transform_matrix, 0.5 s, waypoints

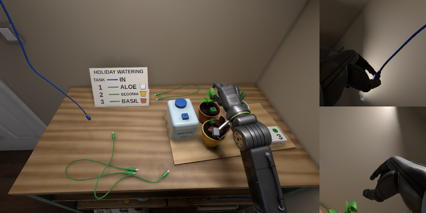R 528 -213 251, 85 4 -53, 51 20 84, 15, tips 12 20 105, 13 58 105, 5 37 62, -8 34 56, -18 33 50. L 479 293 679, 95 29 8, -29 96 0, 2, tips 13 -29 104, 13 -50 106, 6 -38 53, -9 -36 47, -18 -35 43. Base. Head -1 48. Camera 131 -2 609, 67 -1 -74, -2 -100 0
right matrix: -0.135 0.512 0.848 0.528 0.980 0.197 0.037 -0.213 -0.148 0.836 -0.528 0.251; gripper: 0.015; thumb: 0.012 0.020 0.105; index: 0.013 0.058 0.105; middle: 0.005 0.037 0.062; ring: -0.008 0.034 0.056; little: -0.018 0.033 0.050
left matrix: 0.076 -0.295 0.953 0.479 0.021 0.956 0.294 0.293 -0.997 -0.002 0.078 0.679; gripper: 0.002; thumb: 0.013 -0.029 0.104; index: 0.013 -0.050 0.106; middle: 0.006 -0.038 0.053; ring: -0.009 -0.036 0.047; little: -0.018 -0.035 0.043
base: 0.000 0.000 0.000
head: -0.018 0.829

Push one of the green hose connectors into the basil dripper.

right matrix: -0.136 0.512 0.848 0.528 0.979 0.198 0.037 -0.212 -0.149 0.836 -0.529 0.251; gripper: 0.014; index: 0.012 0.058 0.105; little: -0.017 0.033 0.050
left matrix: 0.079 -0.294 0.953 0.480 0.022 0.956 0.293 0.295 -0.997 -0.003 0.082 0.680; gripper: 0.000; thumb: 0.014 -0.034 0.103; index: 0.014 -0.045 0.105; middle: 0.006 -0.037 0.055; ring: -0.008 -0.035 0.050; little: -0.018 -0.034 0.044
